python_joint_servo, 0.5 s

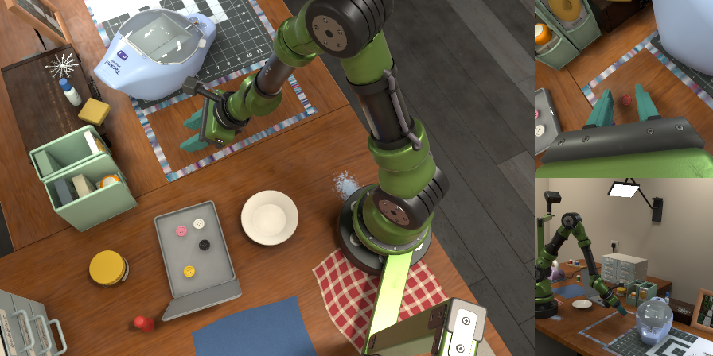R joints 22 27 2 134 117 31 16, 414 -64 783, 64 17 -75, 26 -97 0, 40. Camera 115 317 1649, 13 -36 -92, -95 -32 -1
arm.servo_j([0.386, 0.469, 0.034, 2.337, 2.036, 0.544, 0.272])
arm.gripper.move(0.040)

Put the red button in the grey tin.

arm.servo_j([0.369, 0.524, 0.021, 2.322, 2.094, 0.576, 0.196])
arm.gripper.move(0.014)
